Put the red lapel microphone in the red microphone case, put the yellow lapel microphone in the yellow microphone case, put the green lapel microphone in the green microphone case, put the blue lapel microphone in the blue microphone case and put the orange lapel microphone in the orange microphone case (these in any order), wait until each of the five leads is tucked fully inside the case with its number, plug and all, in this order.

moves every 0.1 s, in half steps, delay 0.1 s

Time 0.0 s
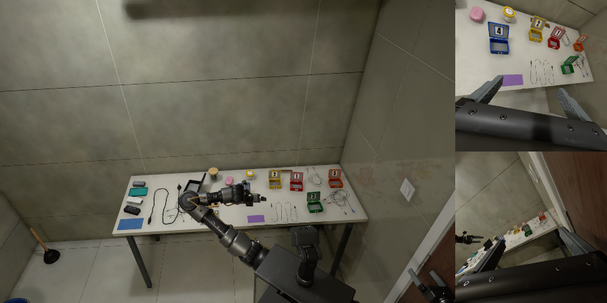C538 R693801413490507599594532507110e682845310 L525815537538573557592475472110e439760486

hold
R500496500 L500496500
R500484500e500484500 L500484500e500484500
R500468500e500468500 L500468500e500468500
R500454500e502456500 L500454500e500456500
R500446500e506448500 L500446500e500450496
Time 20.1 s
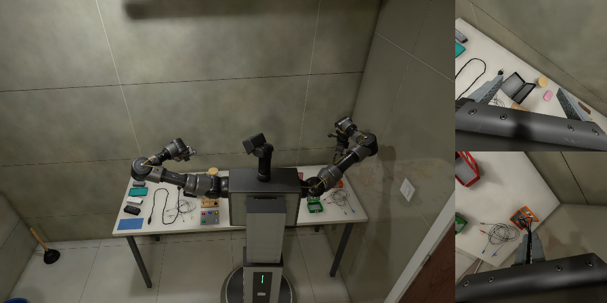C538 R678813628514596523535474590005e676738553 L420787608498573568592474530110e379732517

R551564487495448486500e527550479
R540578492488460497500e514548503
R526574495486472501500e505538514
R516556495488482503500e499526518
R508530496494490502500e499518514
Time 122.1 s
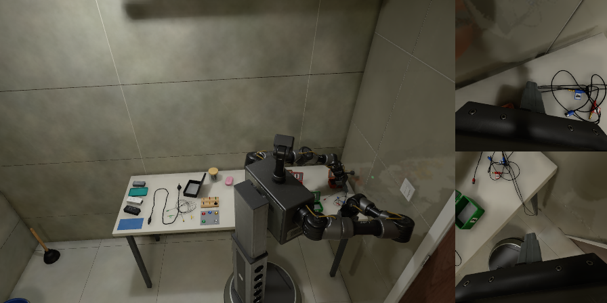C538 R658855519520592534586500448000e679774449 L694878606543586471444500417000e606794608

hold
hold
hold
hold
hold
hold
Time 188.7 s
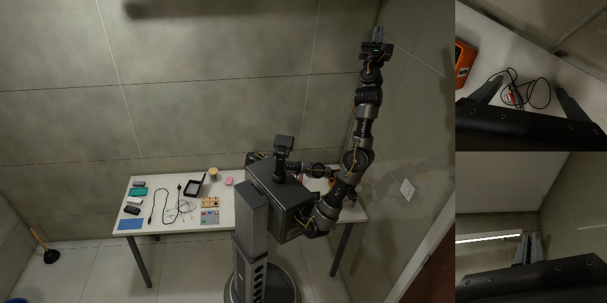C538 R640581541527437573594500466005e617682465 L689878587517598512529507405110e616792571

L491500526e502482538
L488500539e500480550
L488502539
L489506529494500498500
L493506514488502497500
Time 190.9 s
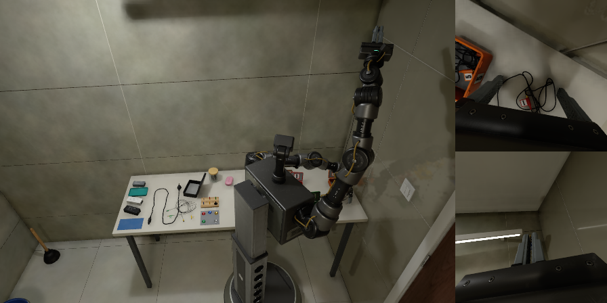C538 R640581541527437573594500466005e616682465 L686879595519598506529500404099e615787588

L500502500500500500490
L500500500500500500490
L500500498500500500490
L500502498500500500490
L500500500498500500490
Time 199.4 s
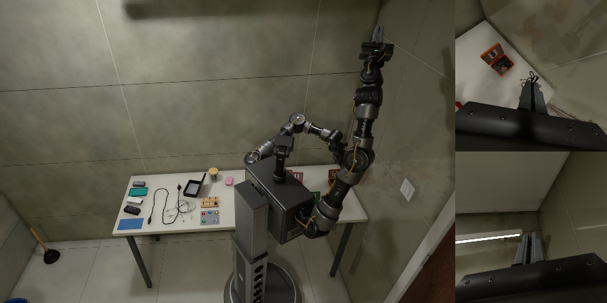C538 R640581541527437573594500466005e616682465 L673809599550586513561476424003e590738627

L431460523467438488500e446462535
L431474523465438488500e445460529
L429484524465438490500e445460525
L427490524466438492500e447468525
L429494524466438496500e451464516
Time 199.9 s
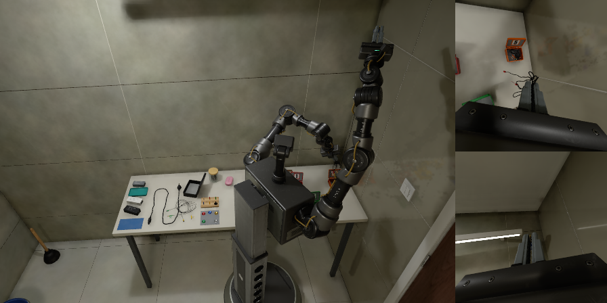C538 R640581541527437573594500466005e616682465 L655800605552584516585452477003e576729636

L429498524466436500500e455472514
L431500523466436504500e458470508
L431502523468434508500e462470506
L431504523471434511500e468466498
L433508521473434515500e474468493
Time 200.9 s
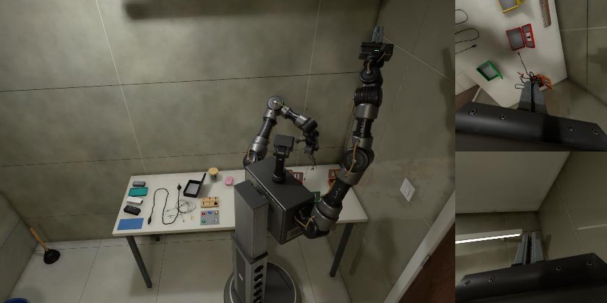C538 R640581541527437573594500466005e616682465 L620804617515597518545477586003e561717637

L443558519495442510500
L457558514498456506500
L470548509500470504500
L486526505500484502500
L496508500
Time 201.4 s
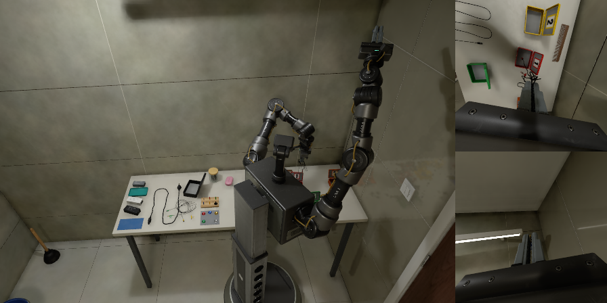C538 R640581541527437573594500466005e616682465 L608817621501598518508482598003e562724641

L500500498
hold
hold
hold
hold
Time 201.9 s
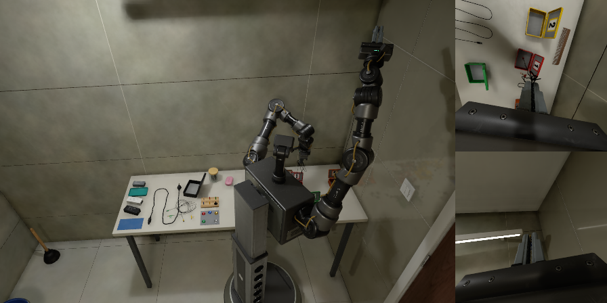C538 R640581541527437573594500466005e616682465 L608817620501598518507482598003e562724641

hold
hold
hold
hold
hold
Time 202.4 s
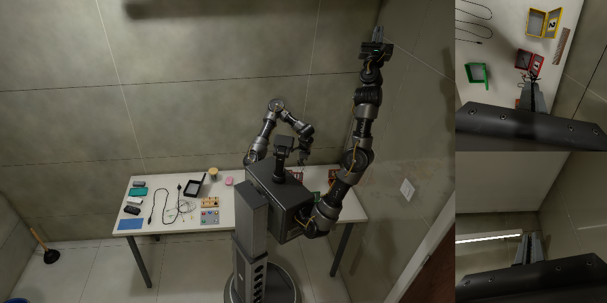C538 R640581541527437573594500466005e616682465 L608817620501598518507482598003e562724641

hold
hold
hold
hold
hold
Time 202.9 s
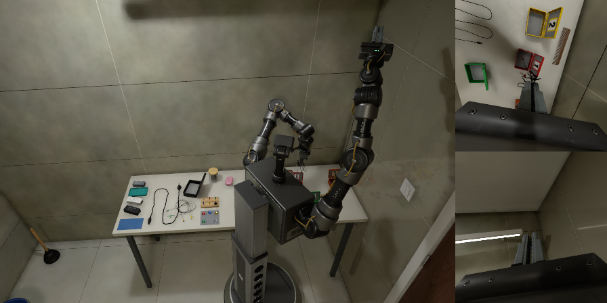C538 R640581541527437573594500466005e616682465 L608817620501598518507482598003e562724641

L518512493500506500500
L531526486500510500500
L525544485500508500500
L509556490500506500500e526530503
L486562497e513534513
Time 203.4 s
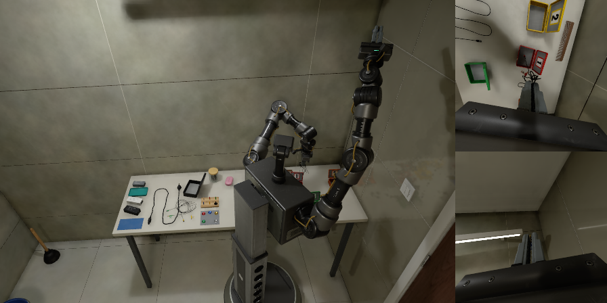C538 R640581541527437573594500466005e616682465 L612824618502598518512482598003e569729640

L470560501e503536518
L464560504e499536520
L468560506
L476562507
L482566507
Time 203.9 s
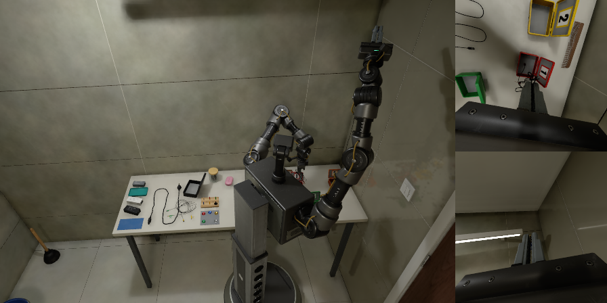C538 R640581541527437573594500466005e616682465 L605840619502598518513482598003e570740644

L488564505500504500500
L490562502500510500500e503566518
L494556500500526504500e503562516
L498550500500544508500e506548508
L504542500500558510500e512530499
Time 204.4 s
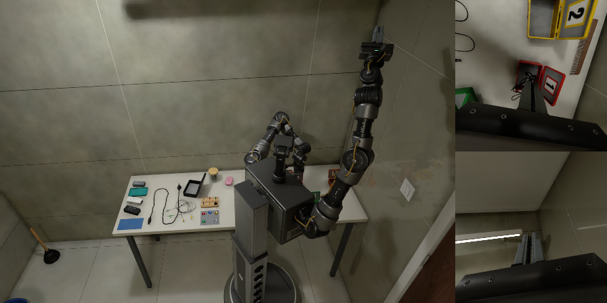C538 R640581541527437573594500466005e616682465 L603856620502599517526483595003e572754648

L504536502503564512500
L506528502502568510500e504530502
L504526502501568512500e494536508
L504524504501568512500
L504524506503568512500
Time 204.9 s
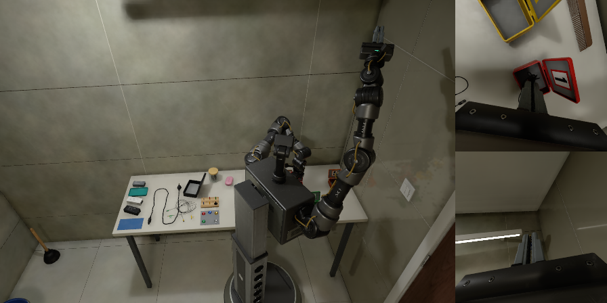C538 R640581540527437573594500466005e616682466 L604865620502599517576488564003e573762648

L504520504502568510500
L506518500502570510500
L504516500503568512500e500522502
L502518502503568512500e500526502
L502518504501568512500e498516502
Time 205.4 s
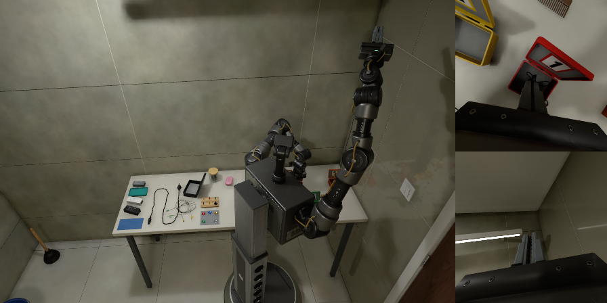C538 R640581540527437573594500466005e616682465 L605870621502598518600496507003e574767648

L502516502501570512500e504506498
L502512500503570512500
L504512500503568512500e500514500
L502512500501568512500e492522504
L500514500501568512500
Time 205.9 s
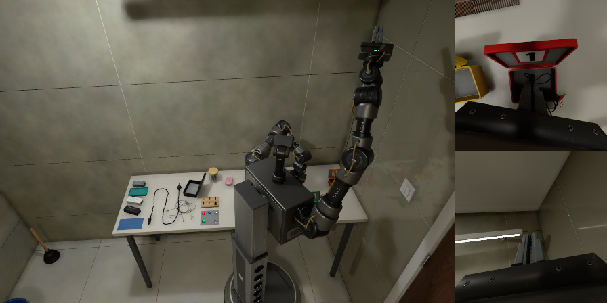C538 R640581540527437573594500466005e616682465 L606874621502598517585507447004e574770648

L498514502503568512500
L500512502503568512500
L500506500503568512500
L500504498501568512500e494512502
L500502498501570512500
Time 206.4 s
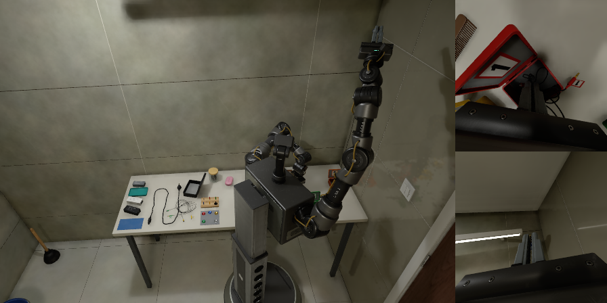C538 R640581541527437573594500466005e616682465 L606876621502598517537515408004e575772648

L500500500501568512500
L500500500503568512500
L500500500503568512500
L500500500501570512500
L500498500501570512500e494502502
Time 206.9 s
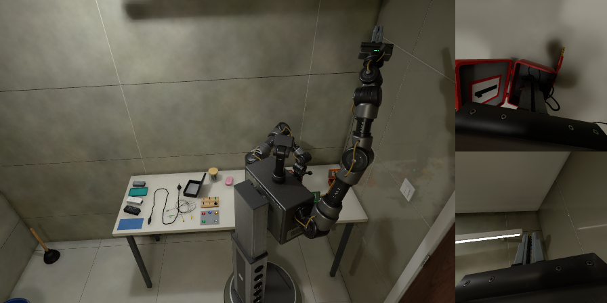C538 R640581541527437573594500466005e616682465 L606876621502598517475517405003e575771648

L500500500503568512500e494510506
L500500500503568512500
L500500500501568512500
L500498500501568512500
L498500500503568512500
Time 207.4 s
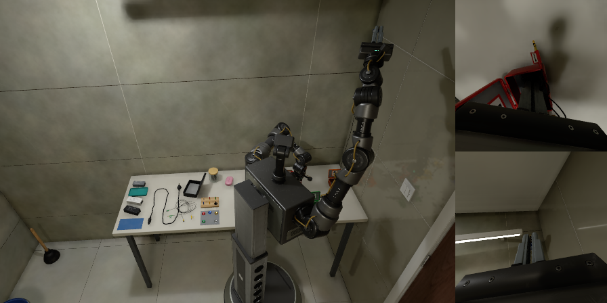C538 R640581541527437573594500466005e616682465 L606876621502599517422512438003e575772648

L500500500503568512500
L500500500501568512500e494508502
L500500500501568512500
L498502500501568512500
L500500500503568512500
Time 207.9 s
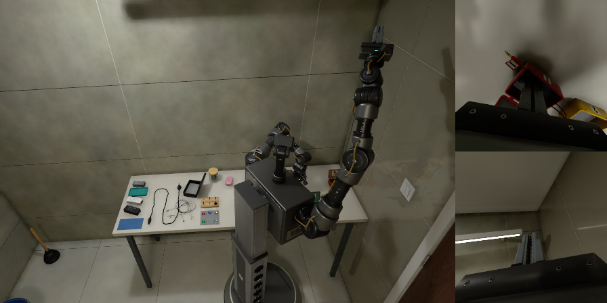C538 R640581541527437573594500466005e616682465 L606876621502599517400503496003e574772648

L500500500503568512500
L500498498503570512500
L500498498501568512500
L500500500501564512500e508486496
L500502500500552508500e527462481
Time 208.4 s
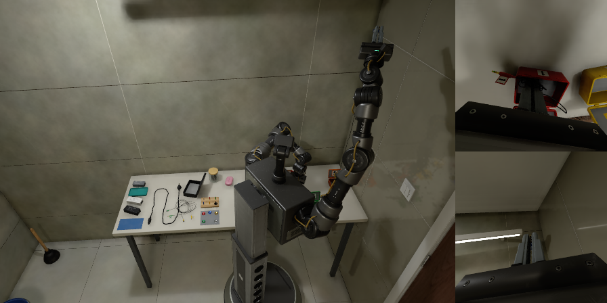C538 R640581541527437573594500466005e616682465 L606876621502599517416493554003e576770647

L502500494500538506500e565418445
L500496498502522504500e561420443
hold
hold
hold
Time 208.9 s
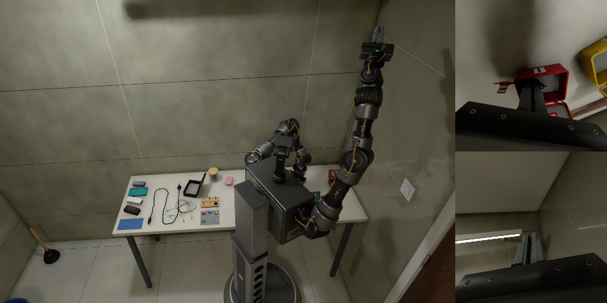C538 R641581540527437573594500466005e616682466 L606876621502598518432489573003e585757639

hold
hold
hold
hold
hold
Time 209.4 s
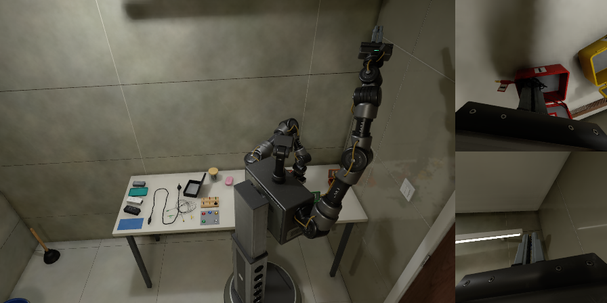C538 R640581541527437573594500466005e616682466 L606876621502598517432489572003e585757639

hold
hold
hold
hold
hold
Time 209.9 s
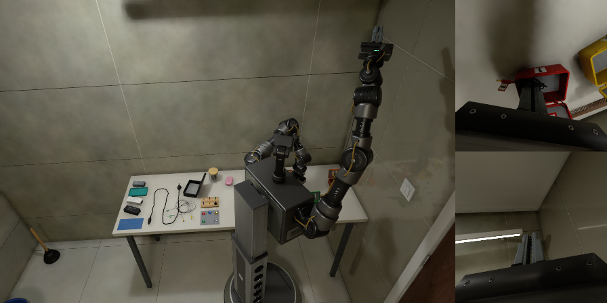C538 R640581541527437573594500466005e616682466 L606876621502598517432489572003e585757639

L500500500
hold
hold
hold
hold
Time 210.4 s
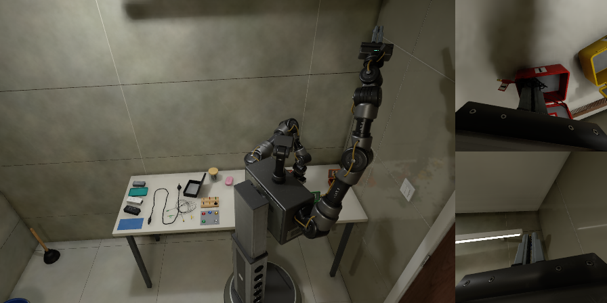C538 R640581541527437573594500466005e616682466 L606876621502598517432489572003e585757639

hold
hold
hold
L500488500498494496500
L500474496496486492500e471496523
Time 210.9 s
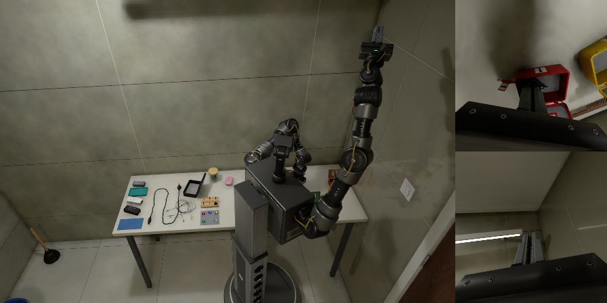C538 R640581541527437573594500466005e616682466 L606876621503598517432489572003e584757639

L498466496496482490500e460500532
L494468496498480490500e454504536
L486472505498480492500e457508530
L477478511498478494500e455510530
L473484513498480496500e453514530
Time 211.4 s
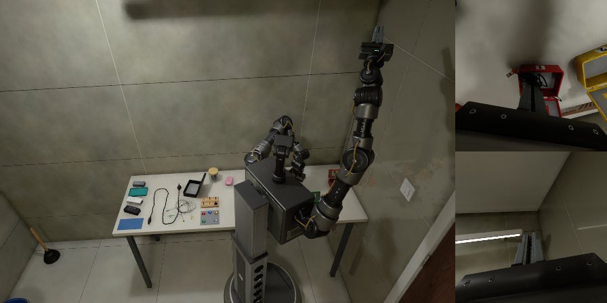C538 R640581541527437573594500466005e617682465 L604868621508599515420497560003e573757648

L471488513498480498500e451520530
L471492513498480498500e451526528
L473496513500482498500e457524524
L482500509500490498500
hold
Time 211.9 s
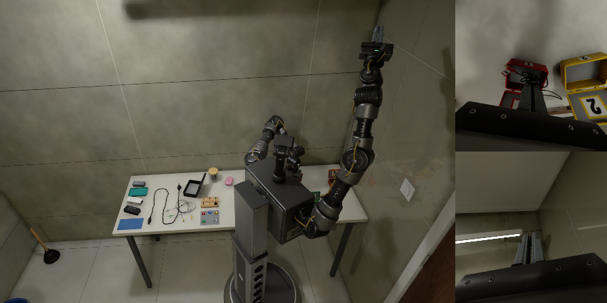C538 R640581541527437573594500466005e616682465 L597866625507599515411500545003e562763654

hold
hold
hold
hold
hold
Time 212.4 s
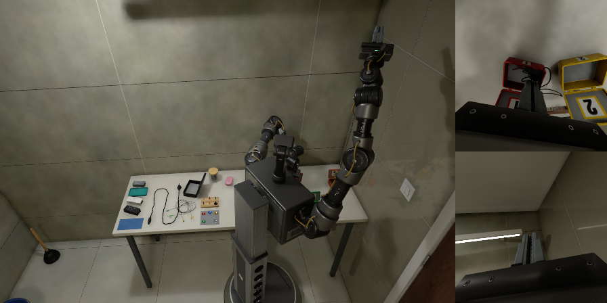C538 R640581541527437573594500466005e616682465 L597866625508599515411500545003e562763654

hold
hold
hold
hold
hold
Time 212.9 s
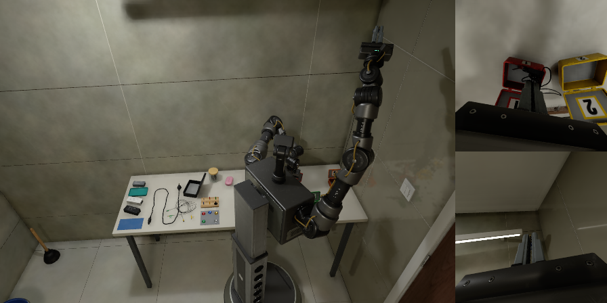C538 R640581541527437573594500466005e616682465 L597866625508599515411500545003e562763654

hold
hold
L500496500500496500500
L504482498500484500500
L508466496500468498500
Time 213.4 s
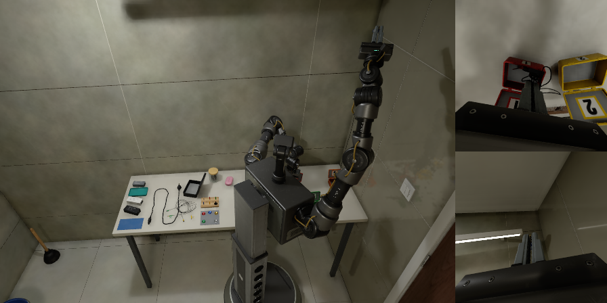C538 R640581541527437573594500466005e616682465 L597866625507599515410500543003e562762654

L512460495502452496500
L510464496502440496500
L508476498502434496500
L506486498502432496500
L504490498504430496500e525488485
